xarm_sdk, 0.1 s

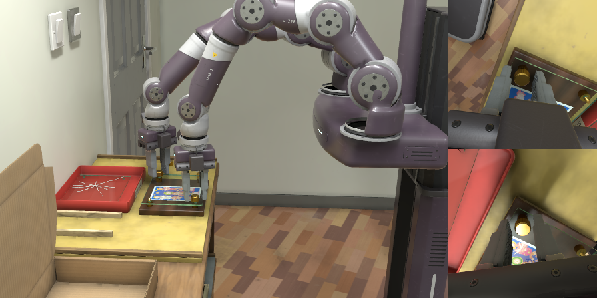R 566 -84 61, -1 -1 -100, -75 -66 1, 31. L 452 80 62, -1 1 -100, 97 23 -1, 32. Base. Camera 347 1361 613, 3 -95 -32, -100 -3 1
right.set_servo_cartesian([566.1, -83.8, 61.0, 179.2, 0.1, -49.0])
right.set_gripper_position(279)
left.set_servo_cartesian([452.0, 80.4, 61.9, -179.3, -0.6, 103.3])
left.set_gripper_position(285)
base.move(0.0, 0.0, 0.0)

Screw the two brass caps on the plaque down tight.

right.set_servo_cartesian([566.0, -83.8, 61.1, 179.1, 0.2, -46.5])
left.set_servo_cartesian([451.8, 80.3, 61.9, -179.7, -0.4, 105.8])
base.move(0.1, -0.2, 0.0)
